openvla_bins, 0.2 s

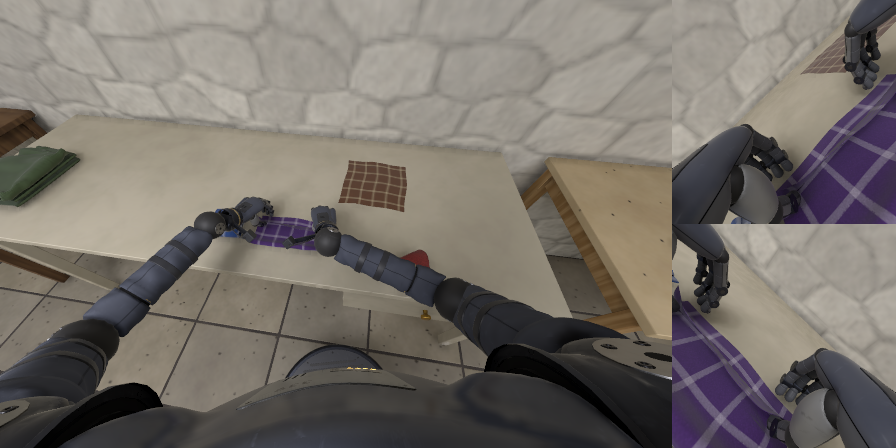R -59 4 769, -5 29 95, -16 -95 28, 24, tips 15 26 123, 21 65 125, 4 65 125, -12 66 122, -28 68 109. L -243 -22 787, 14 31 94, -42 88 -23, 24, tips 15 -27 124, 21 -65 125, 4 -65 125, -12 -65 121, -28 -68 109. Base. Head -5 55. Camera 1453, 0 -57 -82

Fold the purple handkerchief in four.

128 123 128 134 127 129 98 128 125 129 128 130 129 128 130 128 128 130 128 128 130 128 129 123 129 133 131 126 95 128 131 128 128 126 128 128 126 128 128 126 128 128 126 128 128 128 128 128 128
